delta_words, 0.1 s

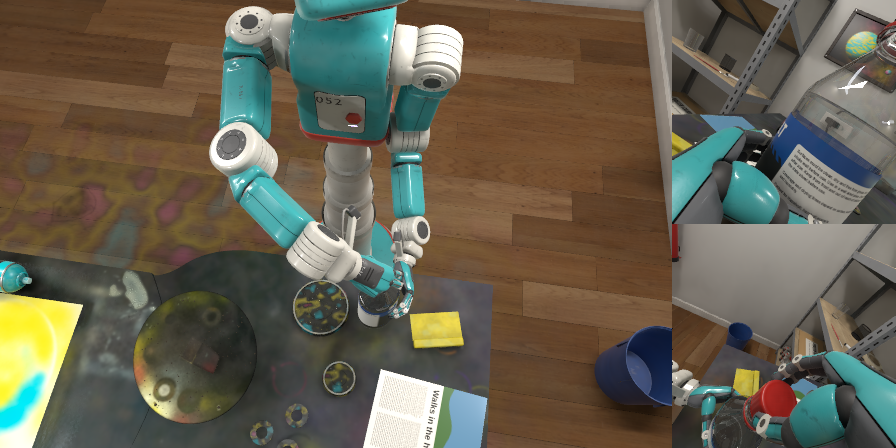R 50 752 249, 16 94 31, 87 1 -49, 27, tips 10 12 82, 16 47 83, 4 50 83, -6 28 37, -14 27 34. L 61 923 245, -78 0 -62, -62 5 78, 58, tips 10 10 80, 14 -58 83, 2 -58 83, -8 -58 81, -18 -55 72. Camera 1022, -3 91 40, 100 3 0

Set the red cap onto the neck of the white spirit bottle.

R right 2 down 4 away 2 tipaway 0 close 15t501516497i498494498m500491497r500500500l500500500 L right 0 close 14t500463500i500523496m501514497r500507500l500502500
